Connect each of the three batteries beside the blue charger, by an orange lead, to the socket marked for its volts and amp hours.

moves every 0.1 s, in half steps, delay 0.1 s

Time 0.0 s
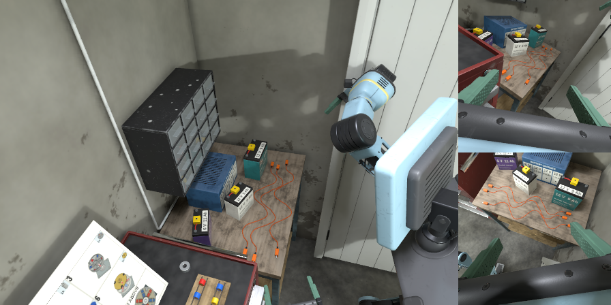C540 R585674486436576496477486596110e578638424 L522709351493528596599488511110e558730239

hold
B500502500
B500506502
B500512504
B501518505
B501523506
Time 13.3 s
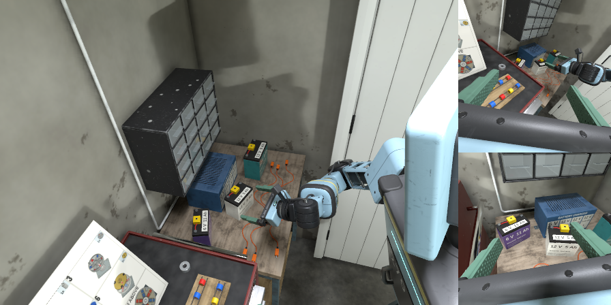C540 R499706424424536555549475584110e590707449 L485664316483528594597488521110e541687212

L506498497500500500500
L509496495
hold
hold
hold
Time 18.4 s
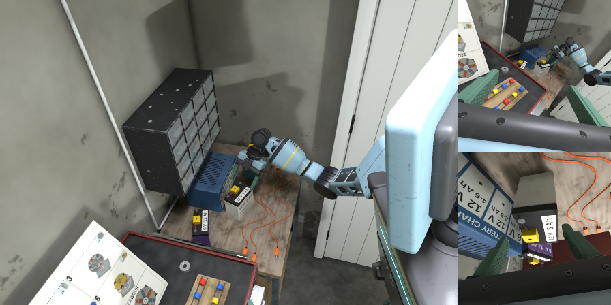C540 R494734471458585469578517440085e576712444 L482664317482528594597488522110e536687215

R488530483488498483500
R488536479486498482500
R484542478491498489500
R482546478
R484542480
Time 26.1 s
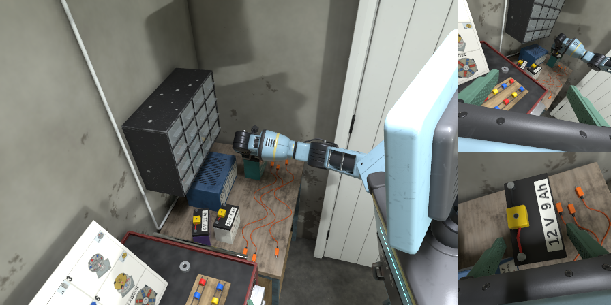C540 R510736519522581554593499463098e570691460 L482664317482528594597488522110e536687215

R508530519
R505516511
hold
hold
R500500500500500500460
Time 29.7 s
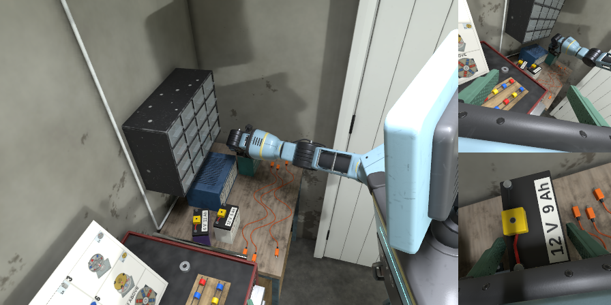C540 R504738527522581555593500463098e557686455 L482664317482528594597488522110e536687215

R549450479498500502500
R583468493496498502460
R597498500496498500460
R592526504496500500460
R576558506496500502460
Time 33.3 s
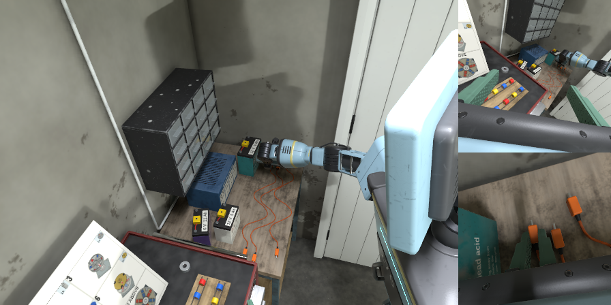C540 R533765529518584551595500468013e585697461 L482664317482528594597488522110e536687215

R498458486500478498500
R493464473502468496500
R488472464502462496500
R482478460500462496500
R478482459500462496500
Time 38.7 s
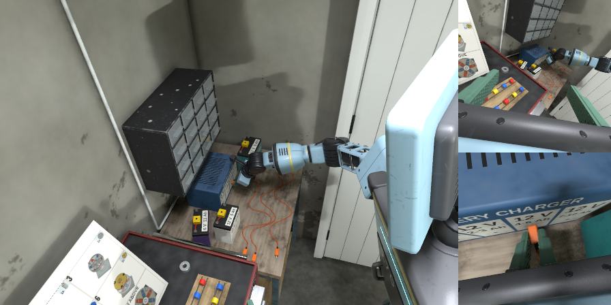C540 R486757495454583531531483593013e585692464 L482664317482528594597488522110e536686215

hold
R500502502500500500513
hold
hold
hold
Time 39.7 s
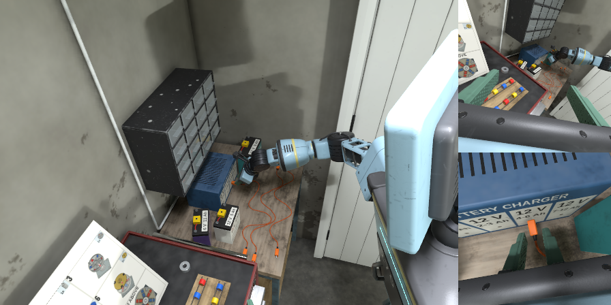C540 R491751493454583533535483592026e590688467 L482664317482528594597488522110e536687215

R540474518498534504500
R546488525496536504510
R545494527496536504500
R545500529498536504500
R547502529498536502500
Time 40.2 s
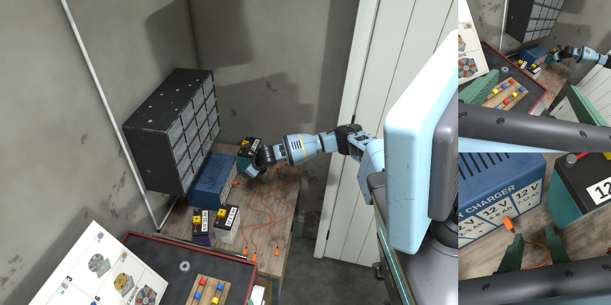C540 R502746499464582544564488576036e596682470 L482664317482528594597488522110e536687215

R547502529498536502500
R547502529498536504500
R547504527498536504500
R548502525496536504500
R550502523496536502500e514498500
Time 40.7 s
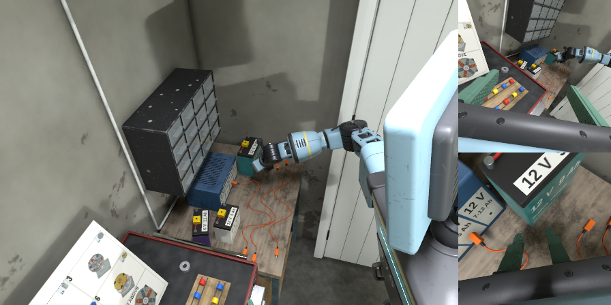C540 R515746507478582552586492550036e601679471 L482664317482528594597488522110e536687215

R550502523498536502500
R550504521498536504500
R550504520498536504500
R550506520498536502500
R548512521498536502500
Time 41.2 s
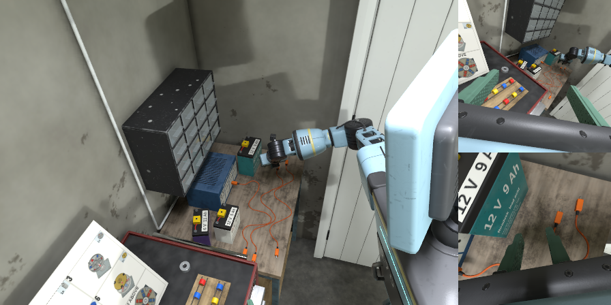C540 R529747513493583555598497518036e605678471 L482664317482528594597488522110e536687215

R542522521498536504500
R532532520498536504500
R520534516498530502500
R509528511498524502500
R503520506498516502500
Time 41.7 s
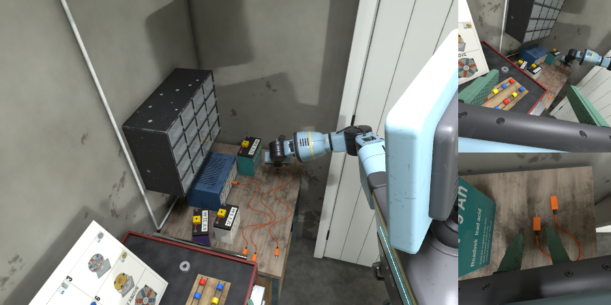C540 R538755518509585552599500484036e604686468 L482664317482528594597488522110e536687215

hold
hold
hold
R503516510
R504532521
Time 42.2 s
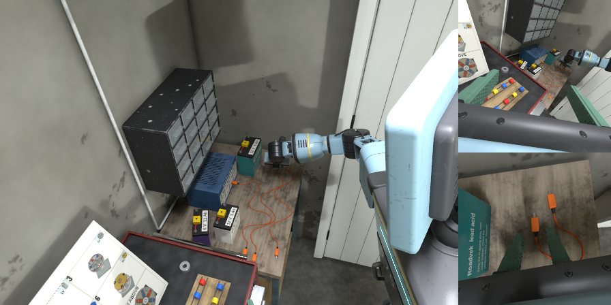C540 R538756519510585551598500481036e603687468 L482664317482528594597488522110e536687215

R504536523
R504532519
R503522512
R500514504
R500508502
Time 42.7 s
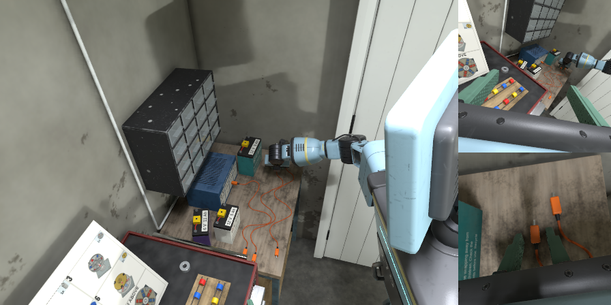C540 R539764524510585551598500481036e600691466 L482664317482528594597488522110e536687215

R500508502
hold
hold
hold
hold
R502504500500500500464
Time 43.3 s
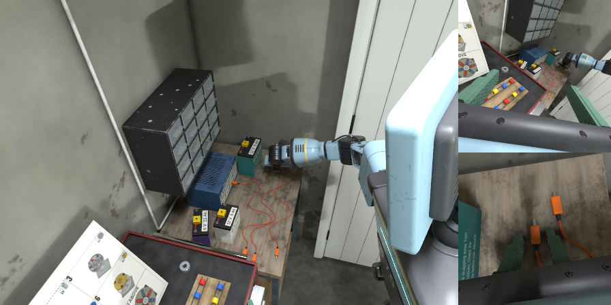C540 R539765524510585551598500481036e600692465 L482664317482528594597488522110e536687215

hold
hold
hold
R500500500
R498480500500494500500
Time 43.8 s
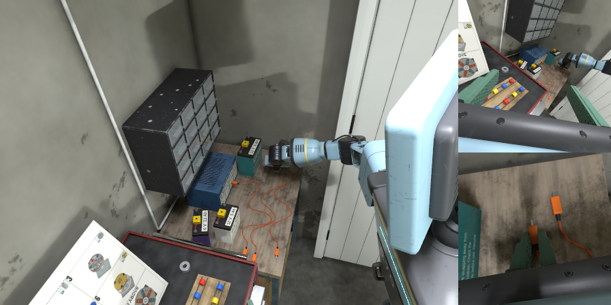C540 R539765524510585552598500481013e600692465 L482664317482528594597488522110e536687215

R492456495500486502500
R478444482498476504500
R464446464498468504500
R455452455498464504500e517466514
R449460448496462504500
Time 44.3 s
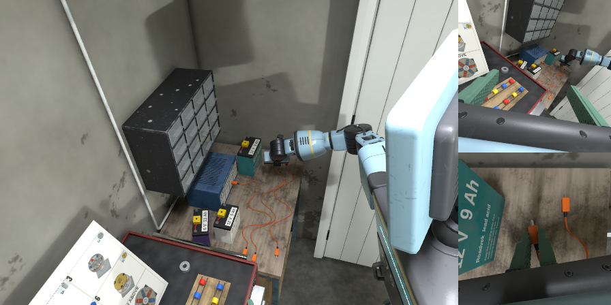C540 R533753518497586551600502502013e605683469 L482664317482528594597488522110e536687215

R447468446498462504500
R448472444497462506500
R448476440497462506500
R448478438495462506500
R448482440496462504500
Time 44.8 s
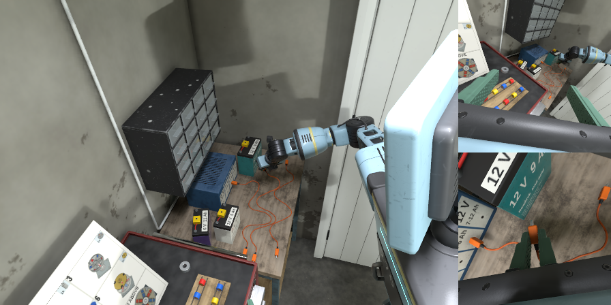C540 R519745502476586544593507537013e606677472 L482664317482528594597488522110e536687215

R446486438498462504500e488500501
R445490436497464506500e486512497
R447494434497464506500e484514496
R447496436497462506500e483520494
R447500436495462506500e479528492
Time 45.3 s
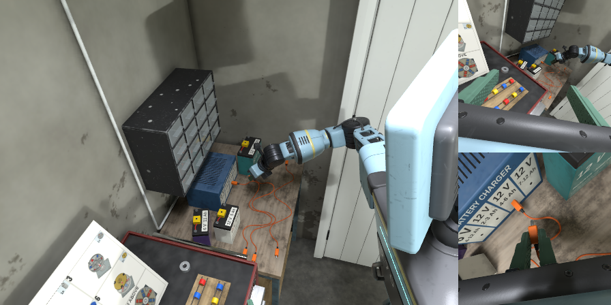C540 R504742484459586530573511567013e603677472 L482664317482528594597488522110e536686215

R445506436497462506500
R444514438498462504500
R443522448498462504500
R444532458495464506500
R453540473497470506500
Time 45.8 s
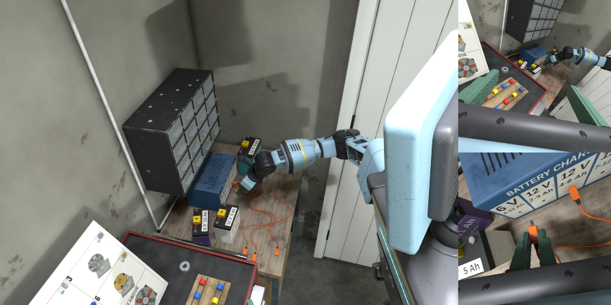C540 R489746468448585511544515589013e595686468 L482664317482528594597488522110e536687215

R465542490500478504500
R476544501
R485540504
R494524501500500500500
hold
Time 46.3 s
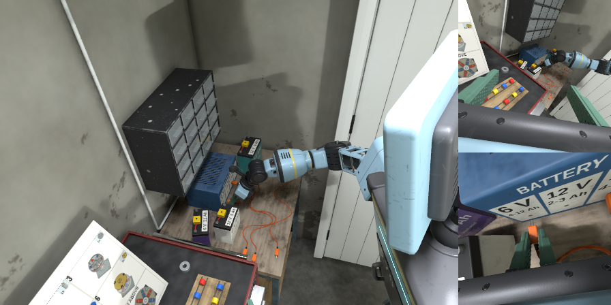C540 R481757466446584503531517593013e587695462 L482664317482528594597488522110e536687215

hold
hold
hold
R494502503
R487502505
R486502502
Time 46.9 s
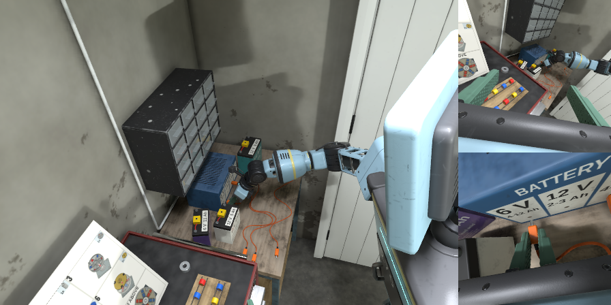C540 R480757467446584503531517593013e586696462 L482664317482528594597488522110e536687215

R485500504
R485500506
R483500508
R479502510
R477502510
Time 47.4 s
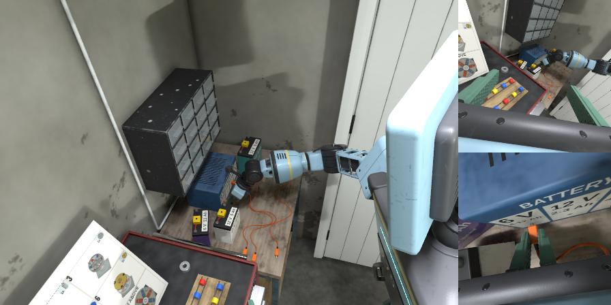C540 R478757467447584502531517593013e583697460 L482664317482528594597488522110e536687215

hold
hold
hold
R491502505
R496502504
R498502502
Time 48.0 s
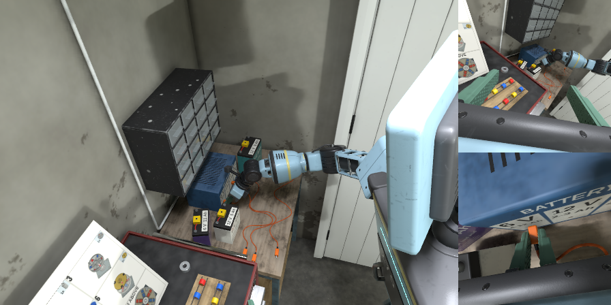C540 R477757468446584502531517593013e582697460 L482664317482528594597488522110e536687215

R500502502
hold
hold
R500500500500500500513
hold
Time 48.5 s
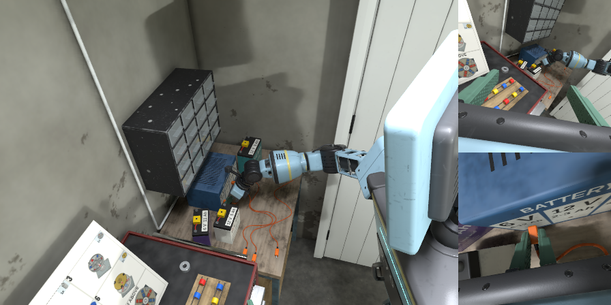C540 R477757468446584503531517593015e582697460 L482664317482528594597488522110e536687215

hold
hold
R506488499
R520468500e525484515
R530444505500508500500
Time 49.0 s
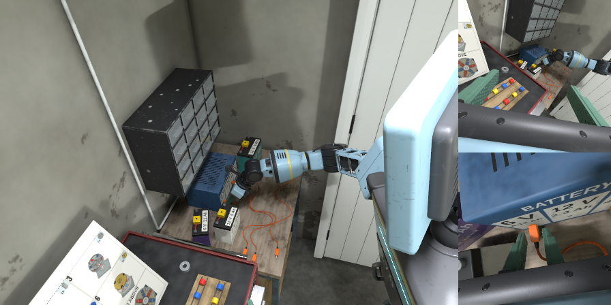C540 R478755467446584503531517593026e583696461 L482664317482528594597488522110e536687215

R533422512500522498500
R532410524503530494500
R528406537503534494500
R529408549502534496510
R532414562503534494500
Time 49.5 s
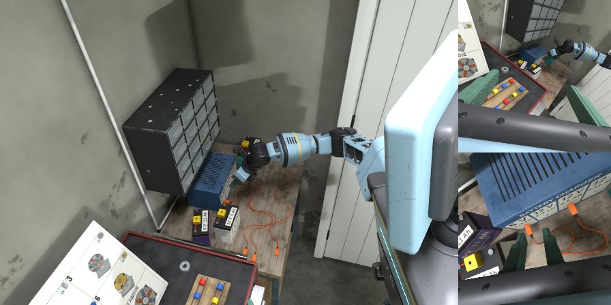C540 R487732474450585517553515583026e591684468 L482664317482528594597488522110e536687215

R539428571503534494500e514450518
R548444578502536496500
R555464572502532496500e528424519
R552484560502526496500e522386520
R547498545502520496500e505356513
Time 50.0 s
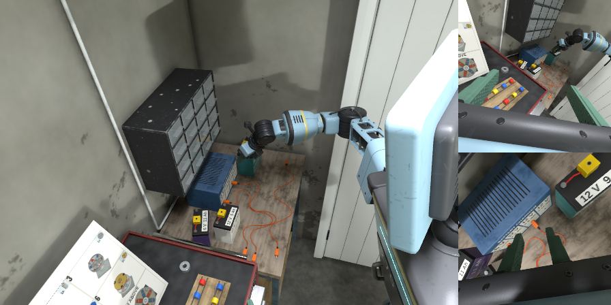C540 R499717493461586533577511563036e597667474 L482664317482528594597488522110e536687215

R550504542500520496500e494364497
R565512549500526496500e499398492
R585532555503534494500
R591542554503536494500
R589550548502534496500
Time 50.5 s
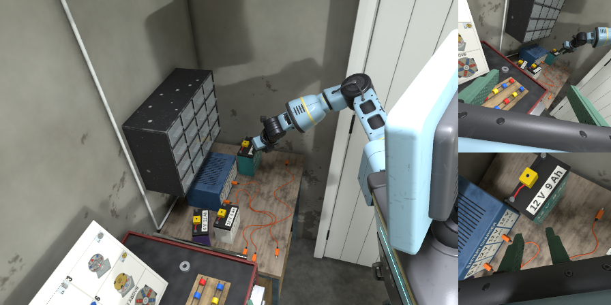C540 R517721507474586543591507541036e597636474 L482664317482528594597488522110e536687215

R586558541502534496500
R582564537503536494500
R579572535503536494500
R573578532503534494500
R563580531503532494500
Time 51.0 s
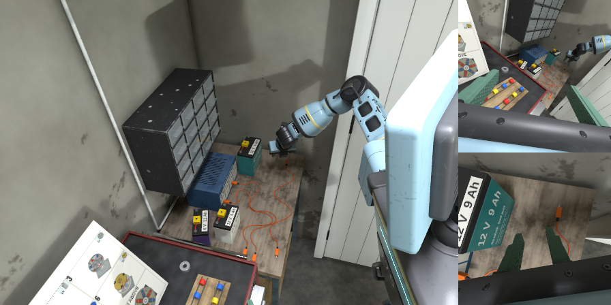C540 R541739518494586551600502509036e598638475 L482664317482528594597488522110e536687215

R553578530502530496500
R533564526502522498500
R516546520502512498500
R505524511
hold
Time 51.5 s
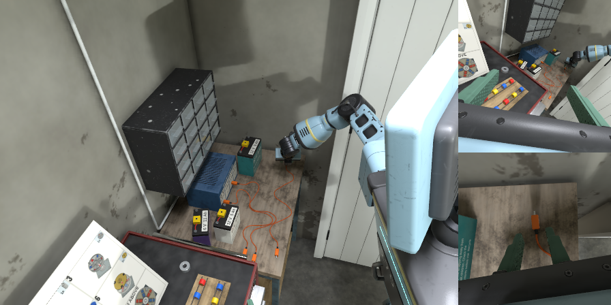C540 R551756525506585552599500488036e600656476 L482664317482528594597488522110e536686215

hold
hold
R503516512
R505532525
R505538527
R503530525
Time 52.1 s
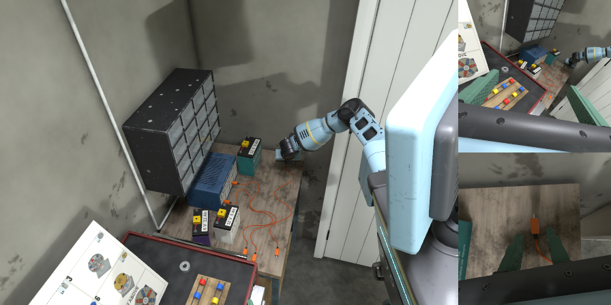C540 R551760528506585552599500489036e600662475 L482664317482528594597488522110e536687215

R502522514
R499512506
R500510502
R500510502
hold
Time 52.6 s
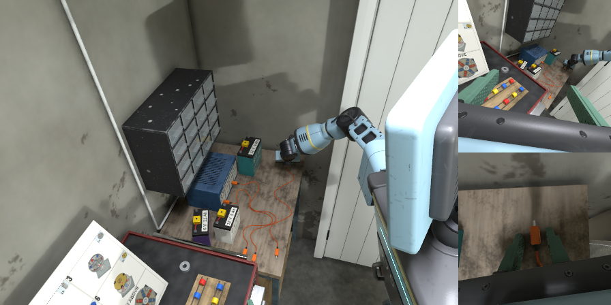C540 R551765532506585552599500489036e599669474 L482664317482528594597488522110e536686215

hold
hold
R502504500
R502500500
R500500498
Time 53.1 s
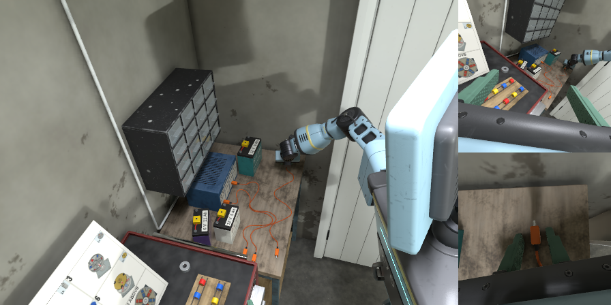C540 R551765532506585552599500489036e600669474 L482664317482528594597488522110e536687215

R500502498
hold
hold
R500502498500500500464
hold
hold
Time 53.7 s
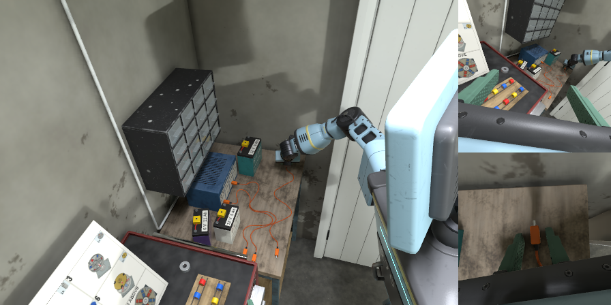C540 R551765531506585553599500489028e600668474 L482664317482528594597488522110e536686215

hold
R500500502
R500482500500494498500
R497460494502488496500
R490452477505478494500
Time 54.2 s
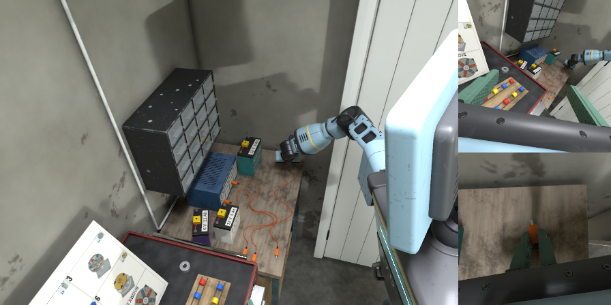C540 R552763531506585553600499491013e600666474 L482664317482528594597488522110e536687215

R486458458505468490500
R477464451505466488500
R469468450507466489500
R463472454507466491500
R456474457507464491500
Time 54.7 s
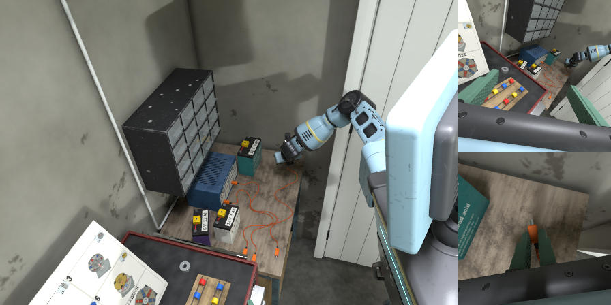C540 R546752521497582558598490518013e599652476 L482664317482528594597488522110e536687215

R452476461505464490500
R450476464505466490500
R445478468507466491500
R441480471507464491500
R438484477507464491500
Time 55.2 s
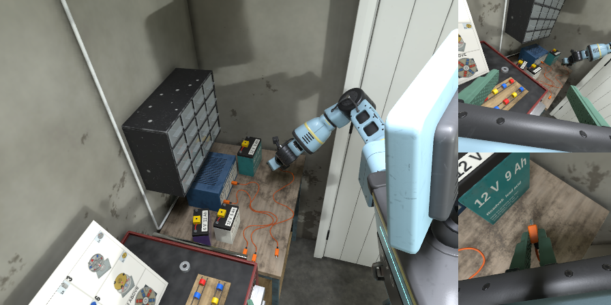C540 R533745510485579560585479548013e599651476 L482664317482528594597488522110e536687215

R433486483507466489500
R433492487507466491500
R432498493507464491500
R432506497507464491500
R434514499507464491500
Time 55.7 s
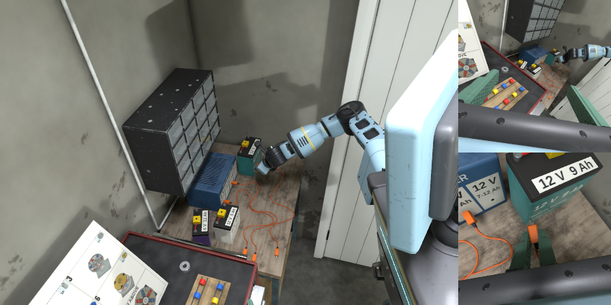C540 R515743505473577558562468572013e598665475 L482664317482528594597488522110e536686215

R437524503507464491500
R443532506507466491500
R455538507505472492500
R467540507505480494500
R479540506502490498500
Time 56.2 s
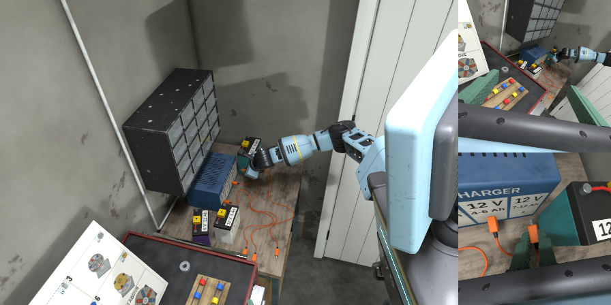C540 R498751506462577551531458585013e589682469 L482664317482528594597488522110e536686215

R487540505
R494524503
hold
R500500500500500500500
hold
